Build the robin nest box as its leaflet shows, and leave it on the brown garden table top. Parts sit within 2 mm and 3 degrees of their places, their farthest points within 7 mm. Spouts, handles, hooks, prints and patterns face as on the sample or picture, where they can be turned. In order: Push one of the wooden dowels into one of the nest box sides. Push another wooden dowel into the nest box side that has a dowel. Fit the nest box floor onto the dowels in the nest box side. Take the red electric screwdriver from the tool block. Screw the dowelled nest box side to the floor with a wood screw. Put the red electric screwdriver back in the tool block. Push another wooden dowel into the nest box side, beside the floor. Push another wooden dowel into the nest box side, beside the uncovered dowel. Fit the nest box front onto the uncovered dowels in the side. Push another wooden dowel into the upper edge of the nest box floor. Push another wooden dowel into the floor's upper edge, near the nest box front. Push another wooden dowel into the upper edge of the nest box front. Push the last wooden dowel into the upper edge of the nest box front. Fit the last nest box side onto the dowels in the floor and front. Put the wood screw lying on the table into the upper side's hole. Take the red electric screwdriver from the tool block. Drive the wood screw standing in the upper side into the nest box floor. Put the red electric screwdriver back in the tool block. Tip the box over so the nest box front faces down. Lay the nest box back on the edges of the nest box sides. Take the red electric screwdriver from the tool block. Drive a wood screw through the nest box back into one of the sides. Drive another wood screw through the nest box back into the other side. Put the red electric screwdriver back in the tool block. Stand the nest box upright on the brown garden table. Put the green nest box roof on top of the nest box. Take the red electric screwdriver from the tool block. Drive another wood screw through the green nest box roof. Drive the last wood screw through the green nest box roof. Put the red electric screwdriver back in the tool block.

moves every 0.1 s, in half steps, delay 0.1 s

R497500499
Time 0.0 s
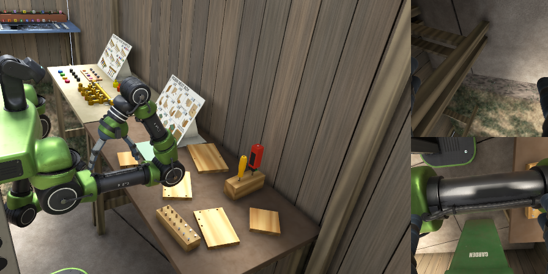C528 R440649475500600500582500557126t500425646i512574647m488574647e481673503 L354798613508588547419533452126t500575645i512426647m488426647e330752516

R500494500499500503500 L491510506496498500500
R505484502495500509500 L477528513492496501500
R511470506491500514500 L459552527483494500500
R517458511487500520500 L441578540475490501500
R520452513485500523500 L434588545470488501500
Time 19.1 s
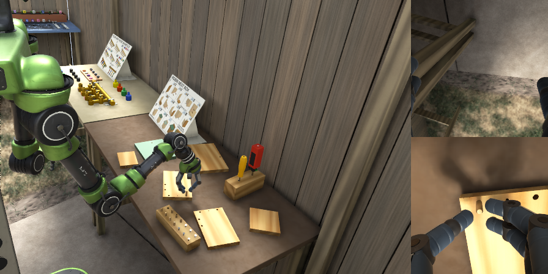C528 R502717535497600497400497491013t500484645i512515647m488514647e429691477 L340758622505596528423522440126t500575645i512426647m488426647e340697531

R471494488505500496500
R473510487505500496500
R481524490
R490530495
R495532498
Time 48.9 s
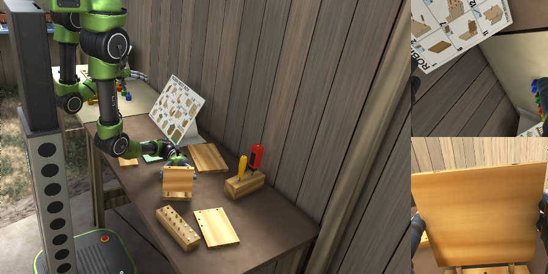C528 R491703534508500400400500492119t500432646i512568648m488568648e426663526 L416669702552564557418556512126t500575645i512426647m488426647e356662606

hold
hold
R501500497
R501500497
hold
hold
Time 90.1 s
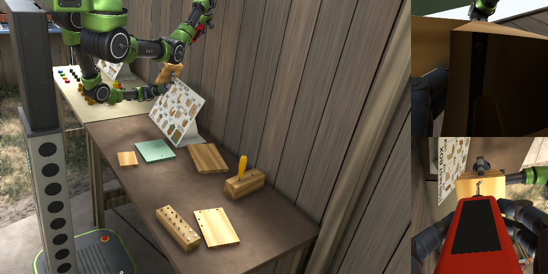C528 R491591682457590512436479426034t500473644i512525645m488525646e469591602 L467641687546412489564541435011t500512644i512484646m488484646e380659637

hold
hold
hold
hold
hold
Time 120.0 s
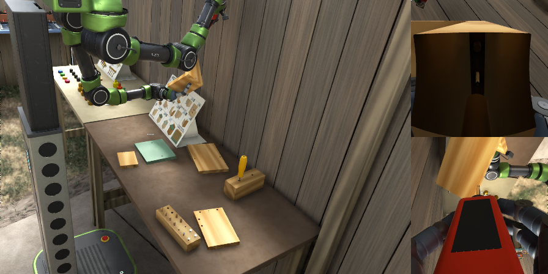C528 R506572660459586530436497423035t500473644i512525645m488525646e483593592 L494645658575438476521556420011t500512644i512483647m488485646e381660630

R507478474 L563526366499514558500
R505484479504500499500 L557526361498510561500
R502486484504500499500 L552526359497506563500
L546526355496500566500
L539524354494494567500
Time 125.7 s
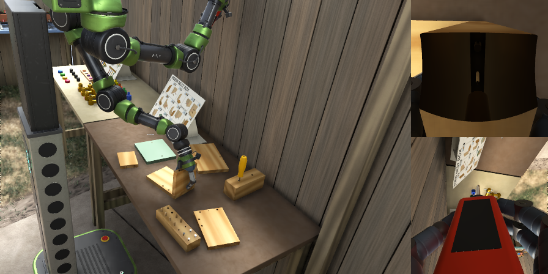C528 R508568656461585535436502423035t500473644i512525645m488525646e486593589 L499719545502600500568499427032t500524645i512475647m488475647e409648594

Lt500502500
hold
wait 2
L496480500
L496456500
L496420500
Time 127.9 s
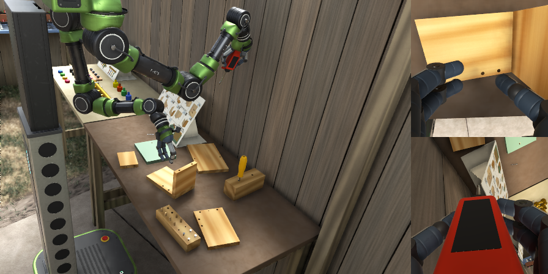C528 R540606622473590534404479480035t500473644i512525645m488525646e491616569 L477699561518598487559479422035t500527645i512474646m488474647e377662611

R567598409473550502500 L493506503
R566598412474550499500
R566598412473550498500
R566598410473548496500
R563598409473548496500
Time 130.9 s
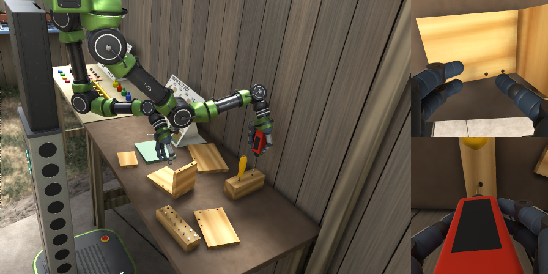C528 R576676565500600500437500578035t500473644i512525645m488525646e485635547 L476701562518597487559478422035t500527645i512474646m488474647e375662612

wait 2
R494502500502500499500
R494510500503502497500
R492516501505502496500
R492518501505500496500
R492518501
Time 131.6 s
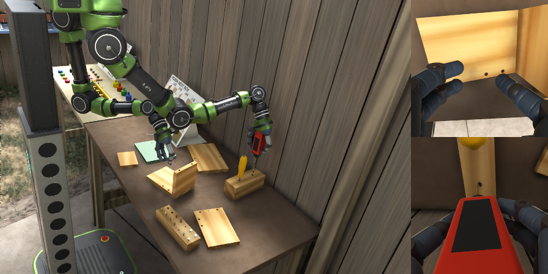C528 R576678565501600502438500578035t500473644i512525645m488525646e484636547 L476701562518597487559478422035t500527645i512474646m488474647e375662612

R494520500
R496518501502500499500
R496520501
R496528501
R496536500
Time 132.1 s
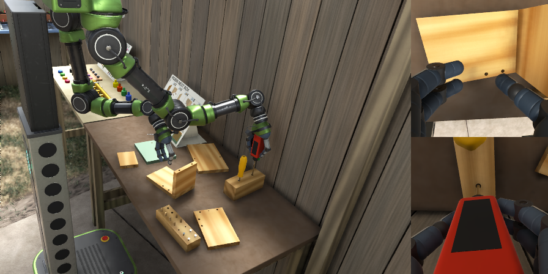C528 R575683565502600503438499578035t500473644i512525645m488525646e483638546 L476701562518597487559478422035t500527645i512474646m488474647e375662612

R496546500
R496550500
R496548500
R496540500
R496530500
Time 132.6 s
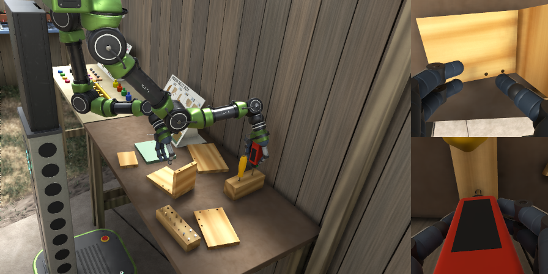C528 R575692565502600503438499578035t500473644i512525645m488525646e482639546 L476701562518597487559478422035t500527645i512474646m488474647e375662612

R496520500
hold
hold
hold
hold
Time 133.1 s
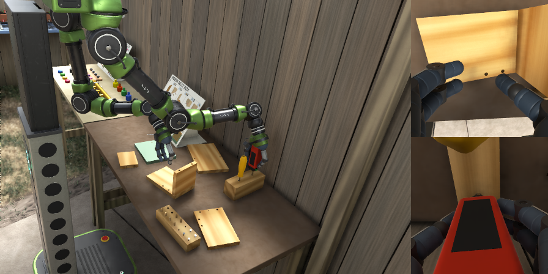C528 R575696565502600503438499578035t500473644i512525645m488525646e482639546 L476701562518597487559478422035t500527645i512474646m488474647e375662612

R496498501t500533485i500474490m500474491
Rt500512497i500491498m500491498
Rt500499500i500501500m500501500
Rt500498500i500502500m500502500
Rt500498500i500503500m500503500
Rt500497500i500503500m500503500
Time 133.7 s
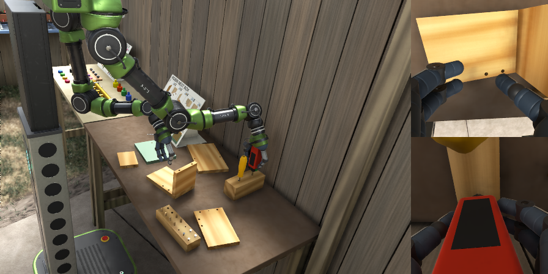C528 R575696565502600503438499578040t500470644i512527646m488527646e482639546 L476701562518597487559478422035t500527645i512474646m488474647e375662612

Rt500493500i500507500m500507500
Rt500494501i500506501
Rt500497501i500505501m500505500
R497498499
hold
hold
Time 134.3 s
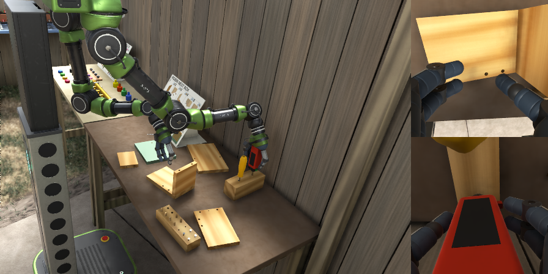C528 R575696565502600503438499578054t500464645i512535647m488535646e482639546 L476701562518597487559478422035t500527645i512474646m488474647e375662612

hold
R496476501 Lt500496500i500504500m500505499
R496452501t500499500 Lt500489500i500511500m500511499
R496416501 Lt500490497i500508498m500509498
R496390501 Lt500498500i500502500m500502500
R496372501 Lt500498500i500502500m500501500
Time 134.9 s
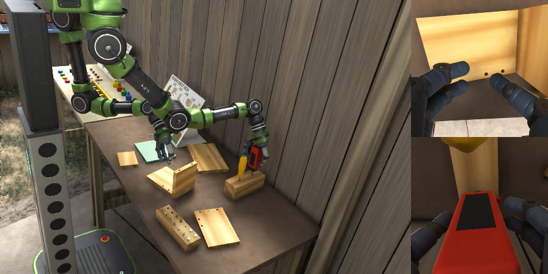C528 R575691565502600503438499578054t500463645i512535647m488535646e482639546 L476701562518597487559478422019t500518645i512482646m488482646e375662612

R494370502 Lt500485494i500512496m500512496
R483384507499498498500 Lt500499501i500502501m500502501
R466408511498496494500 Lt500495498i500505499m500505499
R435442519500490489500 Lt500484492i500514495m500513495
R404468525502488484500 Lt500497499i500503499m500503499
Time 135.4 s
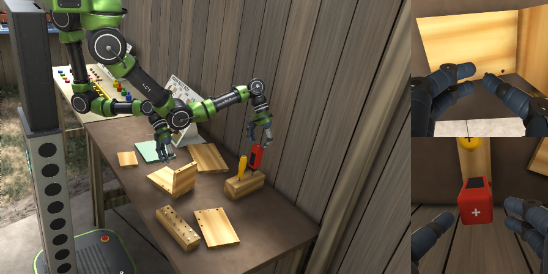C528 R574668565503600503437500578054t500463645i512535647m488535646e483637547 L476701562518597487559478422008t500512643i512487645m488487645e375662612

R376490519505486479500 Lt500509505i500494503m500494503
R362502509509486475500
R355512492516488474500
R356520477521492477500
R364528461527496481500 Lt500501500
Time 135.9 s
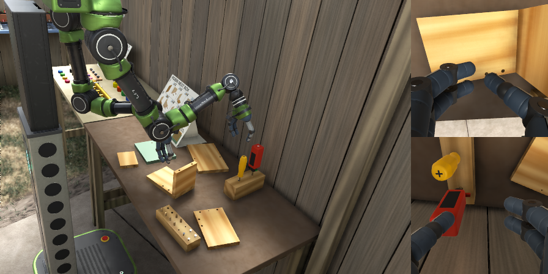C528 R553666568517598508431506572054t500463645i512535647m488535646e462652543 L476701562518597486559478422011t500515645i512486646m488486646e375662612

R379536449532500488500
R411544436529502502500
R443550432526504516500
R480544437515502526500
R502532450507500529500
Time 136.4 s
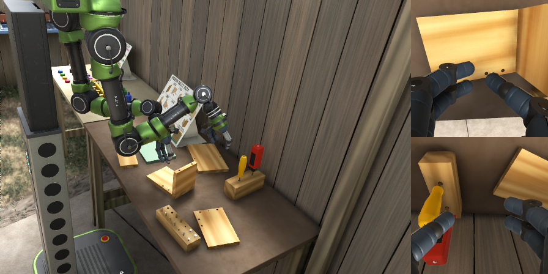C528 R532673558522594526431496572055t500463645i512535647m488535646e438661529 L476701562518597487559478422012t500516645i512486647m488486647e375662612

R508518467
hold
R499500492498500505500
hold
hold
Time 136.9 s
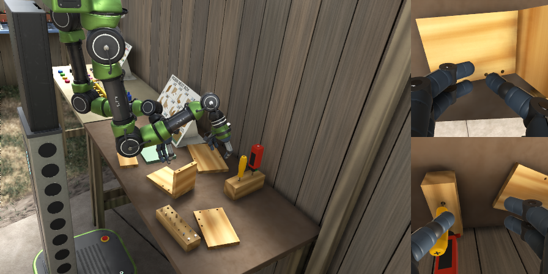C528 R533677552510595529432485572055t500463645i512535647m488535646e441661528 L477701562518597487559478422012t500516645i512486647m488486647e375662612

hold
hold
hold
R498500501
R498500501 L498498501
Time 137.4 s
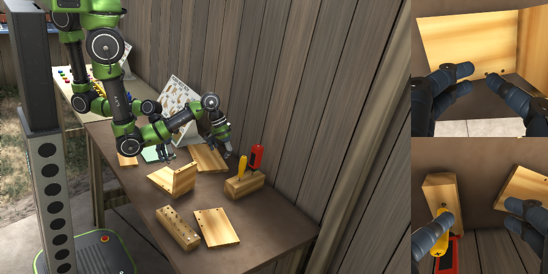C528 R533677552509596528432485572055t500463645i512535647m488535646e441661528 L476701562518597487559478422012t500516645i512486647m488486647e375662612

R498500501
R498500501
L498500501
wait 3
B497498496
B488492483
B474483465
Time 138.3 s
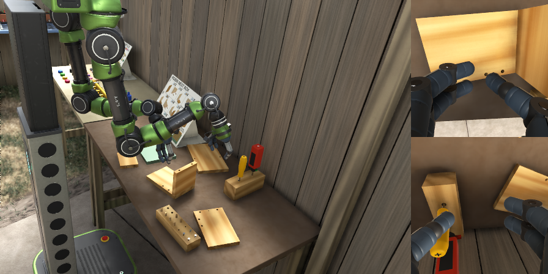C528 R533678551509596528432486572055t500463645i512535647m488535646e441661528 L476701561518597486558478422012t500516645i512486647m488486647e375662612

B461475449
B453470438
B450469433
B451470435
B458474444
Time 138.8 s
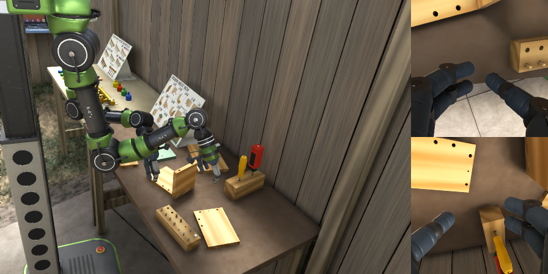C528 R518677502514596526446485583055t500463645i512535647m488535646e424661496 L464701522516597484543478412013t500516645i512486647m488486647e374662591

B469481458
B483490476
hold
hold
hold
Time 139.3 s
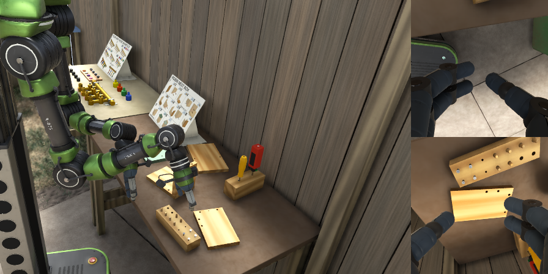C528 R501677470518595524458485589055t500463645i512535647m488535646e408661476 L451701497514597482532478408013t500516645i512486647m488486647e371662576

hold
hold
hold
hold
hold
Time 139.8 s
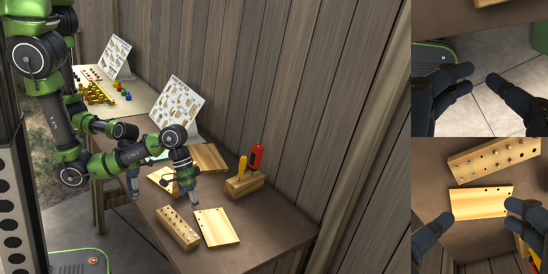C528 R503678471517596524457485589055t500463645i512535647m488535646e409661477 L452701498513597482532478408013t500516645i512486647m488486647e371662577

hold
hold
hold
hold
hold
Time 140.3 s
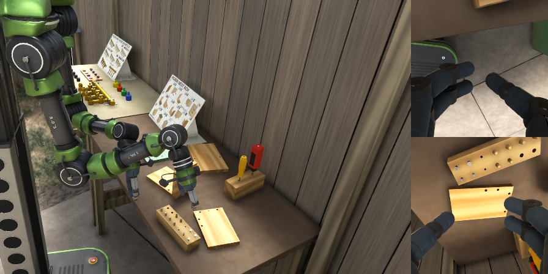C528 R503678471517596524457485589055t500463645i512535647m488535646e409661477 L453701498513597481532478408013t500516645i512486647m488486647e371662576

L510500503503506503500
L523502504509514505500
L545504506514522509500
L558506505518530514500
L569506507522536517500
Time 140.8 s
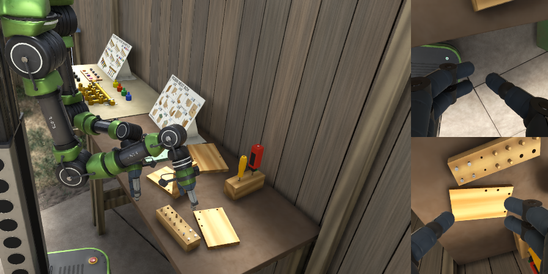C528 R503678471517596524457486589055t500463645i512535647m488535646e409661477 L455701498510598484527482406013t500516645i512486647m488486647e375661574

L574506508523540519500
L576504509524542518500
L575504509524542518500
L568506508522538517500
L557512508518532514500
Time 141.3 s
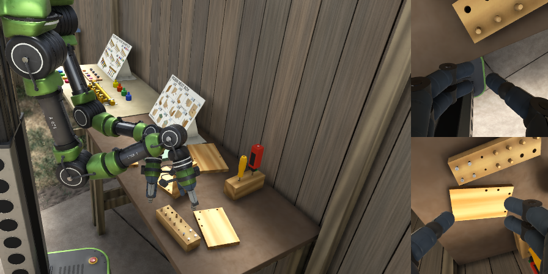C528 R503678471517596524457485589055t500463645i512535647m488535646e409661477 L469703500496600498504499400013t500516645i512486647m488486647e396653563

L539524506513522510500
L521532505
L508528503503506503500
hold
hold
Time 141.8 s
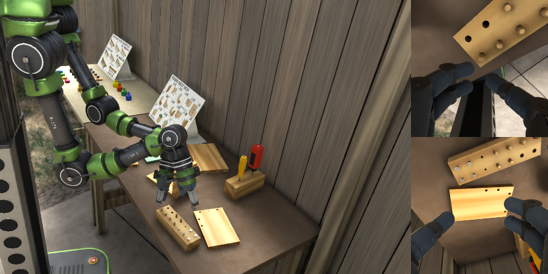C528 R503678471517596524457485589055t500463645i512535647m488535646e409661477 L477708501489599508489507401013t500516645i512486647m488486647e410645557

hold
hold
hold
L498516501
L498532501
L498540501
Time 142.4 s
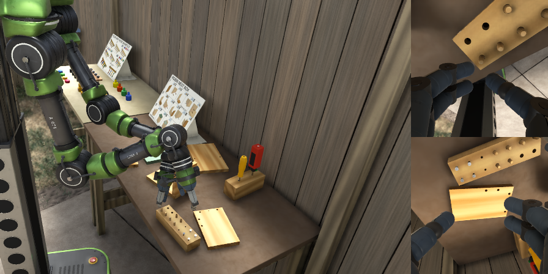C528 R503678471517596524457485589055t500463645i512535647m488535646e409661477 L477709501489599508488507401013t500516645i512486647m488486647e410644556

L496536501
L498528501499500498500
L498520501
L498514501
hold
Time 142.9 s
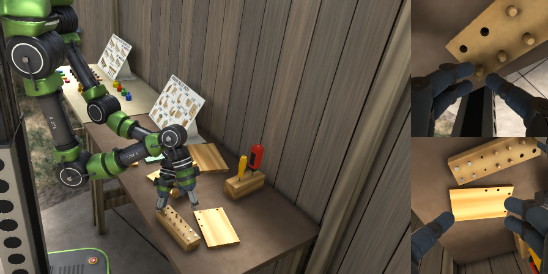C528 R503678471517596524457485589055t500463645i512535647m488535646e409661477 L477716501489599508488507401013t500516645i512486647m488486647e411643556

hold
hold
hold
hold
L496498501
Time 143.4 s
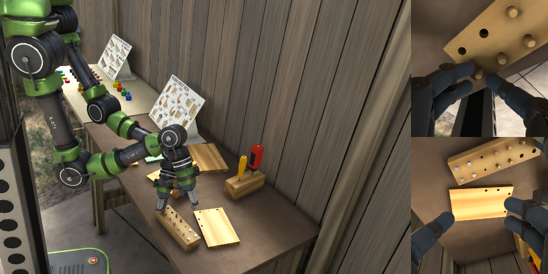C528 R503678471517596524457485589055t500463645i512535647m488535646e409661477 L477717501489599508488507401012t500515645i512486647m488486647e411643556

hold
hold
hold
hold
Lt500496500i500505500m500505500
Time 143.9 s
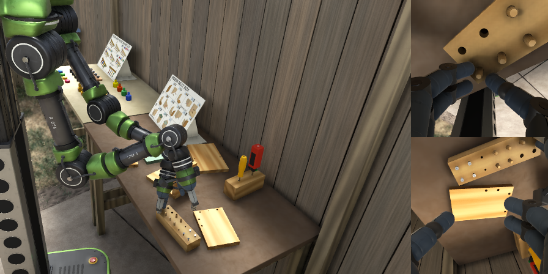C528 R503678471517596524457485589055t500463645i512535647m488535646e409661477 L477717501489599508488507401012t500515645i512486647m488486647e411644556

hold
Lt500495500i500505500m500505500
Lt500495500i500505500m500505500
Lt500495500i500505500m500505500
Lt500499499i500501499m500501499
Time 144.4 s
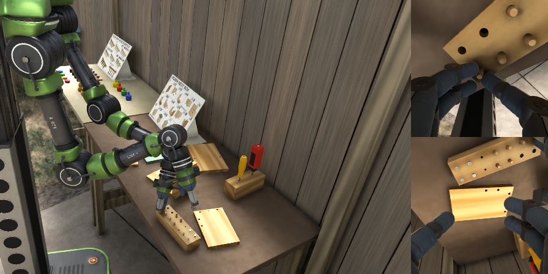C528 R503678471517596524457485589055t500463645i512535647m488535646e409661477 L477717501489599508488507401002t500510646i512491647m488491647e411644556

L496500501
Li500501499
hold
hold
L496492501
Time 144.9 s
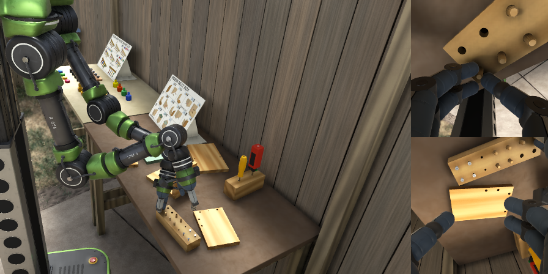C528 R503678471517596524457485589055t500463645i512535647m488535646e409661477 L477717501489599508488507401001t500510645i512490647m488493646e411644556

L496484501
L496462501i500502499
L497440503500502500500
L491432510500510496500
L486436518502522488500
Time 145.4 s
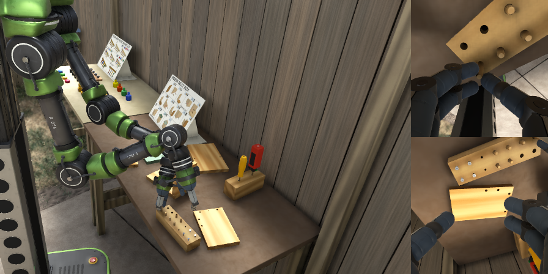C528 R503678471517596524457485589055t500463645i512535647m488535646e409661477 L477713501489599508488507401001t500510645i512491647m488492646e410644556

L478458530503538481500
L472478539505552474500
L471496546507560469500
L472504550508564465500
L477506550510566464500
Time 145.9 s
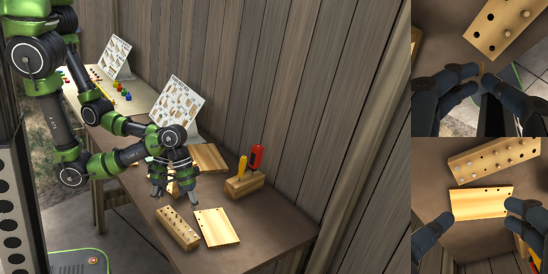C528 R503678471517596524457485589055t500463645i512535647m488535646e409661477 L474705506504599511466512407001t500510645i512491647m488492646e403650560

L480506549510568464500
L486504546512568465500
L487504544512568465500
L490502540513568467500
L491502538515568468500
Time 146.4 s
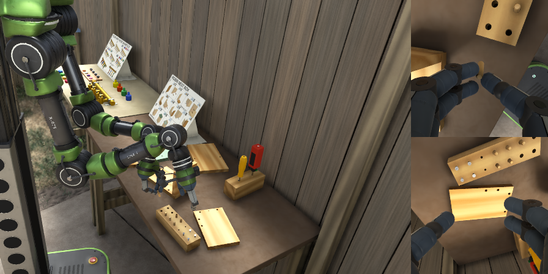C528 R503678471517596524457485589055t500463645i512535647m488535646e409661477 L471706515532594510434530431001t500510645i512491647m488492646e391656566

L494502535515570468500
L495502532516570470500
L496502527517570472500
L496502523518570474500
L495502521518570476500
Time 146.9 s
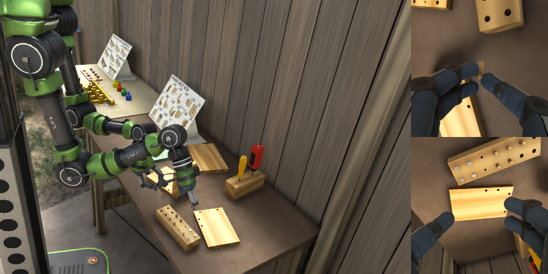C528 R503678471517596524457485589055t500463645i512535647m488535646e409661477 L471707521553585499419550470001t500510645i512491647m488492646e382660572

L498502518520572475500
L498504516521572477500
L497504514522572479500
L496506512523572482500
L497506510524572484500
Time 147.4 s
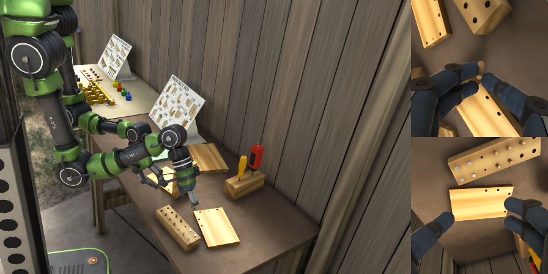C528 R503678471517596524457485589055t500463645i512535647m488535646e409661477 L471707524561577482424564515001t500510645i512491647m488492646e376661575

L497508510525572486500
L497510510525572488500
L497510510528572489500
L497510510529570491500
L500510511529570493500
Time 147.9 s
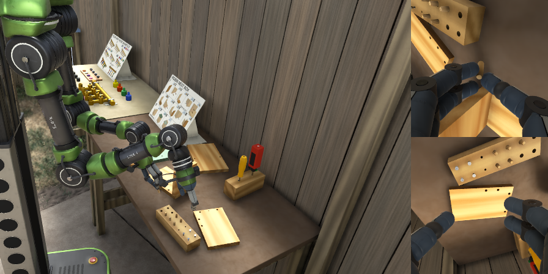C528 R503678471517596524457485589055t500463645i512535647m488535646e409661477 L471709525555576466448563557001t500510645i512491647m488492646e374662577

L501510513530570495500
L504510516530572495500
L505510517531572496500
L508510520533570498500
L511506522534570499500
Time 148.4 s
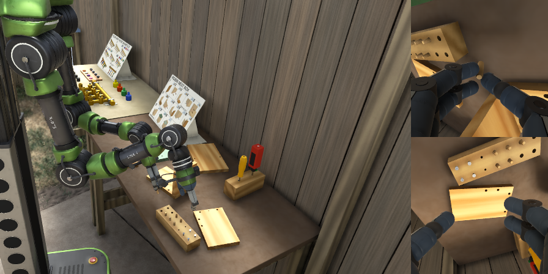C528 R503678471517596524457485589055t500463645i512535647m488535646e409661477 L471711527540582459485551585001t500510645i512491647m488492646e375661577

L516504524535570501500
L519502527535570501500
L524498529537568501500
L530494531537568502500
L537488533539566502500
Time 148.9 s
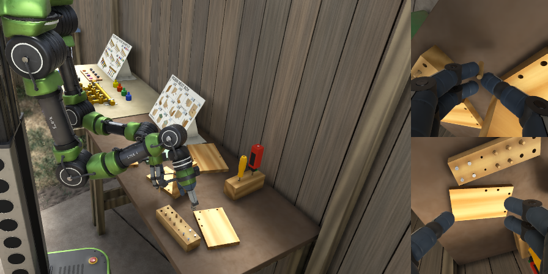C528 R503678471517596524457485589055t500463645i512535647m488535646e409661477 L474713532521591464526530592001t500510645i512491647m488492646e380660575

L540486536540564504500
L541486533536558503500
L538492530531550503500
L526512522520534503500
L514526514
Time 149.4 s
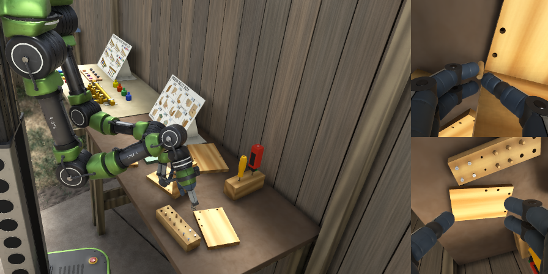C528 R503678471517596524457485589055t500463645i512535647m488535646e409661477 L481711539506598482561511578001t500510645i512491647m488492646e388658572

L503528507506508500500
hold
L498506501
L498502501
hold
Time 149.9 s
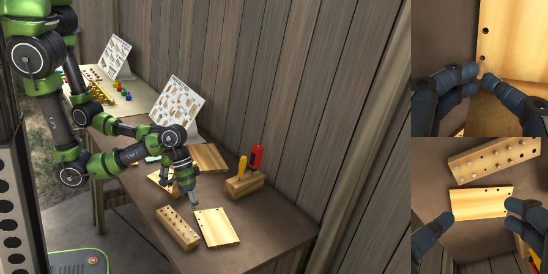C528 R503678471517596524457485589055t500463645i512535647m488535646e409661477 L483715540505599487568506573001t500510645i512491647m488492646e390657571

hold
L499504503497500499500
L497510503497500497500
L495516504494500496500
L495520504
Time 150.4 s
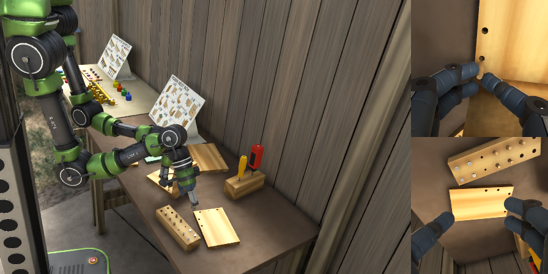C528 R503678471517596524457485589055t500463645i512535647m488535646e409661477 L483716540505599486568507573001t500510645i512491647m488492646e389658571

L497522503
L496522501
hold
L498508501
hold
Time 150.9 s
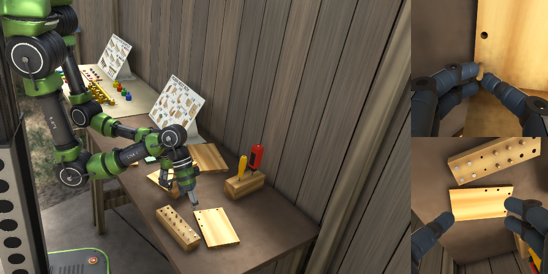C528 R503678471517596524457485589055t500463645i512535647m488535646e409661477 L483720541507599484568507573001t500510645i512491647m488492646e388658572

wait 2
Lt500500501
Lt500500501i500501500
Lt500501500i500499500m500499500
Lt500502499i500498500m500497500
Lt500504499i500496500m500496500
hold
